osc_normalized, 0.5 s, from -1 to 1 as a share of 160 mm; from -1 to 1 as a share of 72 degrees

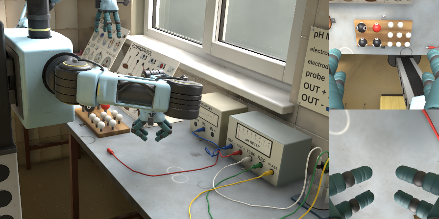R 384 -103 71, 4 6 -100, -84 54 -1, 25, tips 19 -21 109, 19 21 109, -19 20 109, -19 -21 109. L 381 265 377, 0 0 -100, 0 -100 0, 112, tips 19 66 131, 19 -66 131, -19 -66 131, -19 66 131. Base. Camera -249 -1173 663, 50 79 -36, 85 -52 5

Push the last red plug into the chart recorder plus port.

[-0.516, 0.317, -0.098, -0.043, 0.009, 0.314, 0.55, 0.000, 0.000, 0.000, 0.000, 0.000, 0.000, 0.000, 0.000, 0.000, 0.000, 0.000, 0.000, 0.001, 0.004, -0.001, 0.000, 0.000, 0.000, -1.00, 0.000, 0.000, 0.000, 0.000, 0.000, 0.000, 0.000, 0.000, 0.000, 0.000, 0.000, 0.000, 0.000, 0.000, 0.000]
